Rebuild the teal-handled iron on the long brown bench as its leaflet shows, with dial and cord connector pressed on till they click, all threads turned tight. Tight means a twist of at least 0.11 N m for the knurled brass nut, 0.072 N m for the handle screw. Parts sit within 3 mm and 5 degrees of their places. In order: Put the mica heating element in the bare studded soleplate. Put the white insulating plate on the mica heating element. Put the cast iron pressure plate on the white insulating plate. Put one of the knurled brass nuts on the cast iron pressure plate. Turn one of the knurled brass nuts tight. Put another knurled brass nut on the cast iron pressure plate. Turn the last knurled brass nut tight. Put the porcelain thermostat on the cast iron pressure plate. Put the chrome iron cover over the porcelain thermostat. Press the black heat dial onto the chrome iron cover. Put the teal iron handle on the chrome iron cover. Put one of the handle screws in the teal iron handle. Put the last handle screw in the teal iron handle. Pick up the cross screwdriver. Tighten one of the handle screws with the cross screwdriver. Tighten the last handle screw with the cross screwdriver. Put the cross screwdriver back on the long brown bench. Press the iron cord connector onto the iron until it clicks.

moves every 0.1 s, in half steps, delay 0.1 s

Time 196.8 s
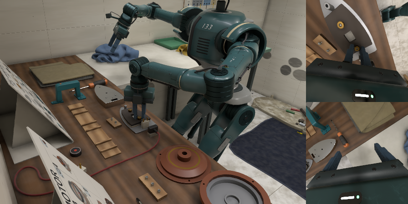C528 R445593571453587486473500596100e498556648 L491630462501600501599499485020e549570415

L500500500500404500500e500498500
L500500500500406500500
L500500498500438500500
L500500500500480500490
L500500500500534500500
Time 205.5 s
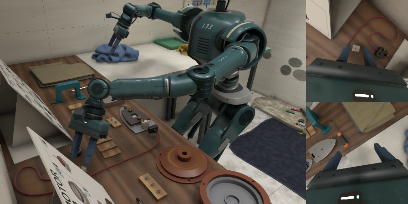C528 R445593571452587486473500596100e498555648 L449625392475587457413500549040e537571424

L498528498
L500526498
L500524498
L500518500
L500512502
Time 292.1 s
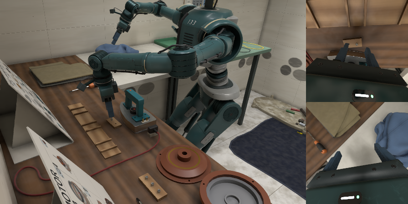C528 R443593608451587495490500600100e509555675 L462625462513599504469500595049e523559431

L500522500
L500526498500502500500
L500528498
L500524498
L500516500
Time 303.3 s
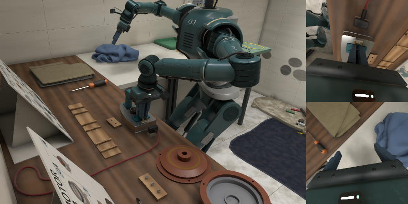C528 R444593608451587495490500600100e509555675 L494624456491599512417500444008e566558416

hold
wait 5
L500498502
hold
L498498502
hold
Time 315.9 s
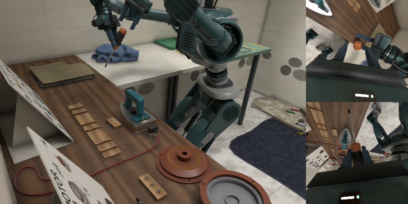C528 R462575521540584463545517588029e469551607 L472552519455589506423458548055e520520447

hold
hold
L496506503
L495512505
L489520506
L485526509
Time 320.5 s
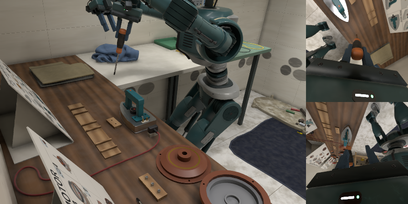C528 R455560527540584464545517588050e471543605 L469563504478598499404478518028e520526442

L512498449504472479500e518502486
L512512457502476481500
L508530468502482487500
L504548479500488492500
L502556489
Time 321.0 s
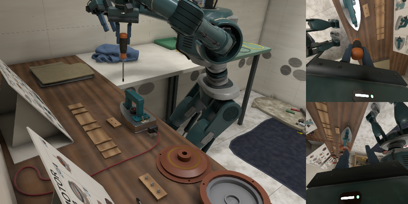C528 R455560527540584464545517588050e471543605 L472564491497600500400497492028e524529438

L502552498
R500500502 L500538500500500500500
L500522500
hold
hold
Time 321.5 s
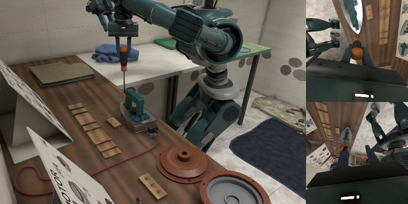C528 R455560527540584464545517588050e471543605 L473577489500600500401500488028e524534435

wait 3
L500502498
L501504496
L504508489
L505512485
L505514483
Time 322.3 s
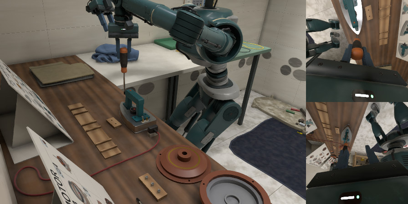C528 R455560527540584464545517588050e471543605 L473578488500600500401500489028e525535434

L505512485
L504508489
L503506493
hold
L500500498
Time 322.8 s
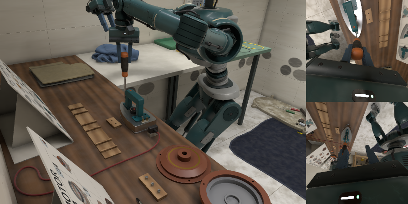C528 R455560527540584464545517588050e471543605 L474581485500600500401500488028e527537432

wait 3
L500500500
L502502500
L502504498
L502504498
L500506500
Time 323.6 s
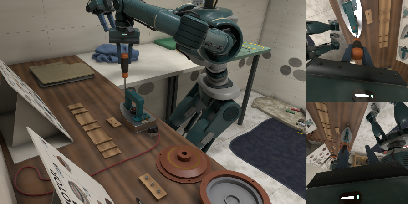C528 R455560527540584464545517588050e471543605 L474582484500600500401500488028e527537432

L500510500
L500510500
L500510500
L500510500
L500510500
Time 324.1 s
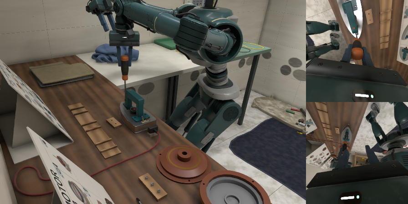C528 R455560527540584464545517588050e471543605 L474584484500600500401500488028e527538431

L500500500
hold
hold
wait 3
L500504500
L500506500500506500500
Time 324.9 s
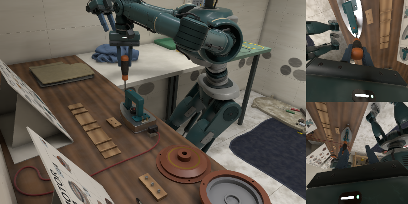C528 R455560527540584464545517588050e471543605 L474584484500600500401500488028e527538431

L500508500500544500500
L500508502500586498500
L500508502500606498500
L502508502500610500500
L502508500500610500500e500510498
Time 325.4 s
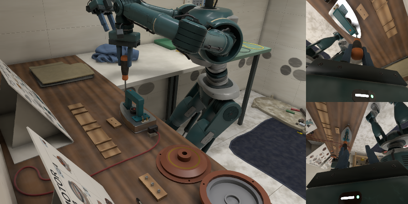C528 R455560527540584464545517588050e471543605 L474584484500600500408500540028e526540431

L502508500500602500500e500508498
L500508500500564500500e500506498
L500508500500524500500
hold
hold
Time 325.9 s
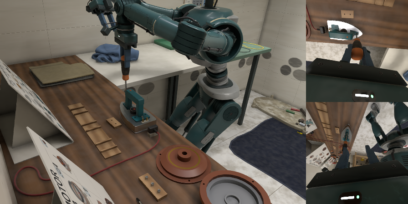C528 R455560527540584464545517588050e471543605 L475584485500600499455501589028e526541431

L500508500502544500500
L502508500502586500500
L502508500502602500500
L502508500502604498500
L502508500502606498500
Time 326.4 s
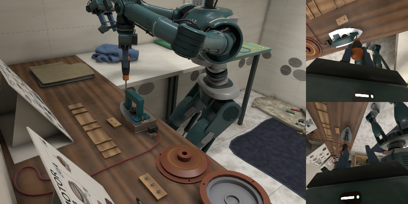C528 R455560527540584464545517588050e471543605 L475584484500600499503501600028e526543431

L502508500502606498500e502506498
L502508500502604498500
L502508500502604498500
L502508498502606498500
L502508498502606498500
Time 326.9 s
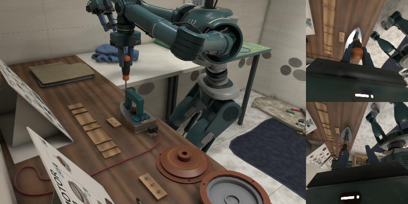C528 R455560527540584464545517588050e471543605 L475584484499600499579501562028e525545430

L502508498502604498500
L502508498502604498500e502508498
L500508498501604496500
L500508500499606496500
L500508500499604496500
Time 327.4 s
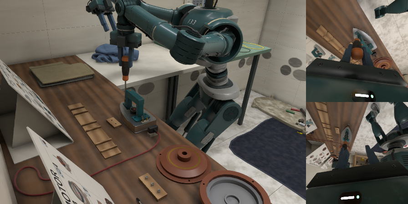C528 R455560527540584464545517588050e471543605 L475584483499600500592501461028e525548430

L500508498499604496500
L500508498501604496500e498506500
L500506500499598496500e504486499
L502498500500562498500
L504490499500516498500
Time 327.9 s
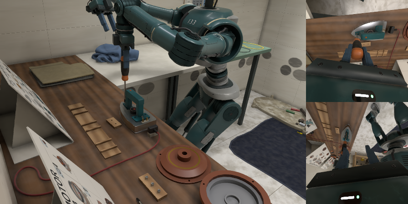C528 R455560527540584464545517588050e471543605 L475584483499600500522500402028e525548430

L502488500500460500500
L502494502500418500500
L502498502500400500500e502486502
L500500500500396500500
L500500500500396500500
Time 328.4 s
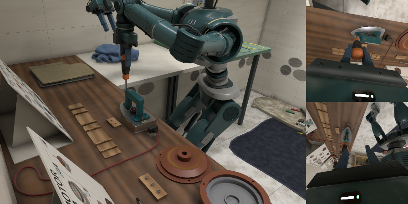C528 R455560527540584464545517588050e471543605 L475583483500600500551500414028e525546430

L502500502500396500500
L502500502500394500500e506488499
L500500502500396502500
L500498502500396502500
L500498502500396500500
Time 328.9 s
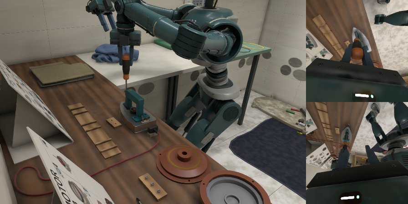C528 R455560527540584464545517588050e471543605 L476583484500600500600500504028e526543430

L500500502500394500500e503484504
L498500502500396500500
L498498502500396500500
L498500502500396500500
L498500502500396500500
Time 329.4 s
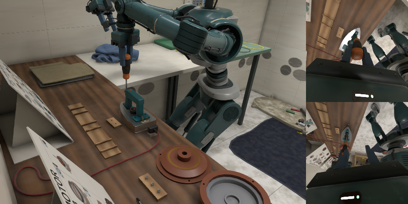C528 R455560527540584464545517588050e471543605 L475583484500600500552500585028e527540431

L498500500500394500500e503484504
L498498500500396500500
L498498500500396500500
L498500500498396500500
L498500498500396500500
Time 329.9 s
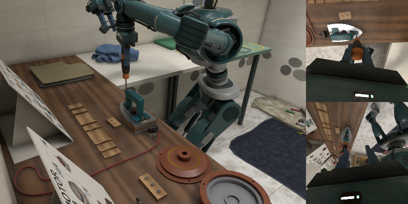C528 R455560527540584464545517588050e471543605 L475583485500600500458500591028e528537431

L498500498500396500500e505484503
L498500498500394500500
L500498498500396500500
L500500498500402500500
L500508498500440500500
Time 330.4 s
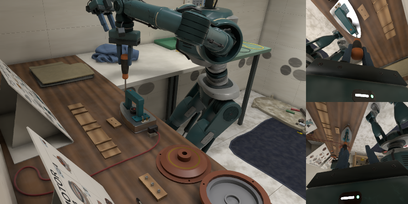C528 R455560527540584464545517588050e471543605 L474583484500600500403500525028e528534432

L500516500500486500500
L500514500500542500500
L500506502500586500500e498506498
L503504504502606500500
L503504504502610498500
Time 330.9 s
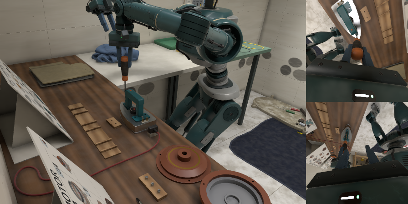C528 R455560527540584464545517588050e471543605 L474585484500600499402500521028e528535432

L503502504502608498500
L502502502502600498500
L504502501502564498500
hold
hold
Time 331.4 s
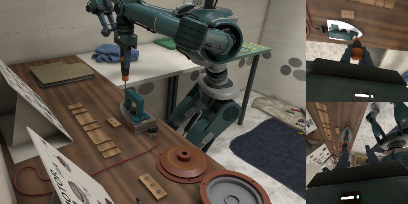C528 R455560527540584464545517588050e471543605 L475585484499600499454501589028e527538431

L502502500502500498500
hold
L500500502
L500496502
L502490502
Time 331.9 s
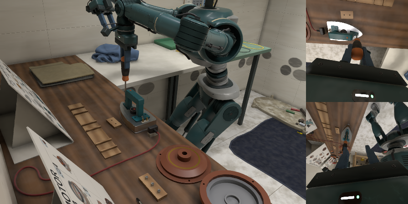C528 R455560527540584464545517588050e471543605 L475585484499600499456500590028e527538431

L502484500
L500482500
L498484500
L500488500
L500492500
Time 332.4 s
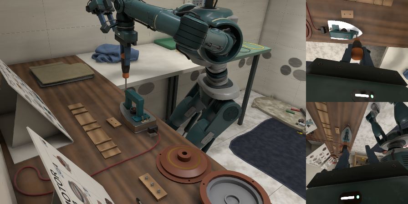C528 R455560527540584464545517588050e471543605 L475581484500600500455500589028e527537432

hold
hold
hold
hold
L500500500500496500500e502492502
L500500500500490500500
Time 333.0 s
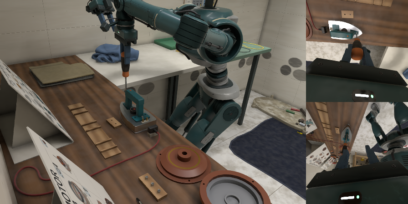C528 R455560527540584464545517588050e471543605 L475581484500600500455500589028e527537432

L500500500500482500500
L500502498500476500500
L500500498500470500500
L500500498500464500500
L500500500500462500500
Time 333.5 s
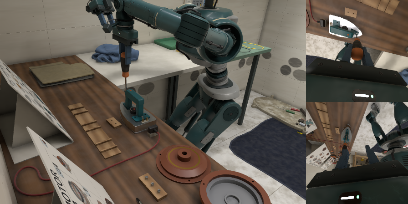C528 R455560527540584464545517588050e471543605 L475581484500600500437500577028e528535432

L500500500500464500500
L500500500500464500500
L500500500500464500500
L500500498500464500500
L500500498500462500500
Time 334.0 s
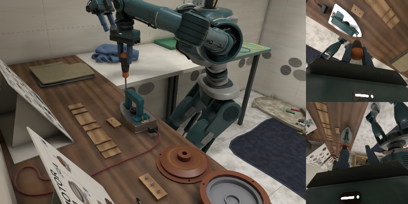C528 R455560527540584464545517588050e471543605 L475581484500600500416500554028e528535432

L500502498500462502500
L500502500500464502500e504492501
L500500500500464500500
L500500500500464500500
L498500498500464500500
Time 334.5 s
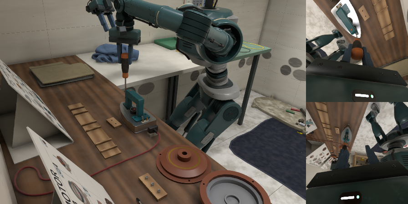C528 R455560527540584464545517588050e471543605 L475581484500600500402500518028e529533432

L500500498500464500500
L500500500502468500500
L500500500500472500500
L500500498500480500500
L500500498500488500500
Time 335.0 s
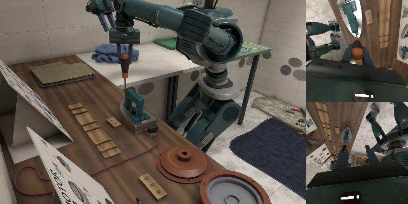C528 R455560527540584464545517588050e471543605 L474582484500600500401500488028e529533432

L500500500500494500500
hold
hold
L500500500
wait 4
L500504500
L500506502
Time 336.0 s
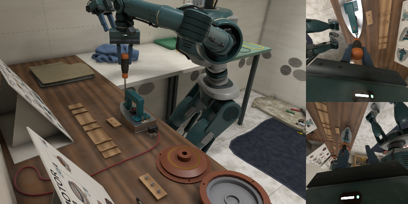C528 R455560527540584464545517588050e471543605 L474582483500600500401500484028e529533432

L500508502
L500508500
L500510500
L500510500
L500510500
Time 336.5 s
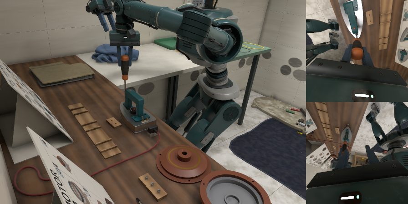C528 R455560527540584464545517588050e471543605 L474584484500600500401500484028e529534432

L500508500
L500500500
hold
hold
hold
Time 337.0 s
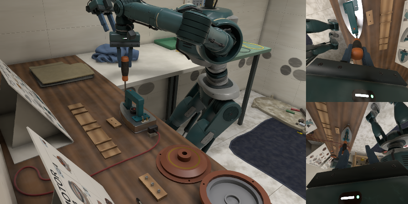C528 R455560527540584464545517588050e471543605 L474585484500600500401500484028e529534432

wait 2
L500496502
hold
L500502502
L500510502500508500500
L500510502500546500500
L498508502502586498500
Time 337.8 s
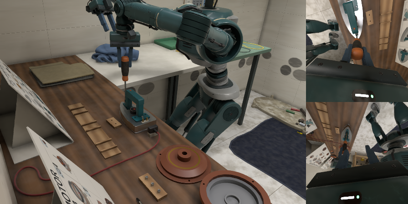C528 R455560527540584464545517588050e471543605 L475585484500600499401499487028e529534432

L498508502502604498500
L501508504502608500500
L501508504502610500500e499512496
L500508502502602498500e499512496
L500508502504564497500e498510498
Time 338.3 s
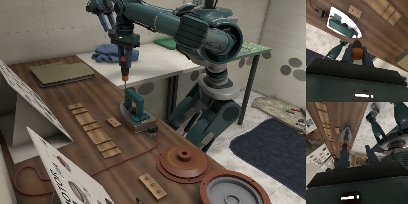C528 R455560527540584464545517588050e471543605 L475585484499600499429500570028e527537432

L500508502504524499500
hold
hold
L500508502504544499500
L502508502504586497500
